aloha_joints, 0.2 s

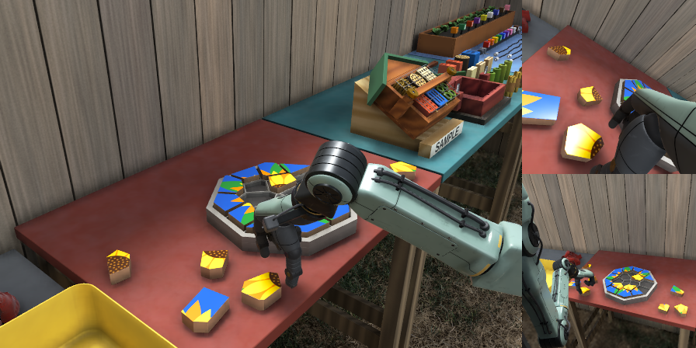R joints -24 -5 120 -27 -88 42, 500 102 61, -1 -1 -100, 92 -40 0, 47, tips 19 11 149, 19 101 150, 8 52 89, -13 48 80. Torso joints 727. Base. Camera 96 667 606, 54 -70 -47, -79 -61 0
[-0.421, -0.085, 2.087, -0.464, -1.543, 0.731, 0.41, 0.019, 0.011, 0.149, 0.019, 0.101, 0.150, 0.008, 0.052, 0.089, -0.013, 0.048, 0.080, 0.727, 0.000, 0.000, 0.000]

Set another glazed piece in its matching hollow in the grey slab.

[-0.435, -0.078, 2.058, -0.408, -1.466, 0.642, 0.41, 0.019, 0.011, 0.149, 0.019, 0.102, 0.150, 0.008, 0.052, 0.089, -0.013, 0.048, 0.080, 0.727, 0.000, 0.000, 0.000]
